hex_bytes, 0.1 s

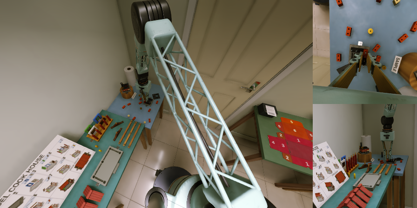R -113 896 686, 0 100 0, -94 0 35, 16. Camera 944, 0 82 57, 100 0 0

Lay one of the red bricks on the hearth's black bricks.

8017FF805800800800D1C
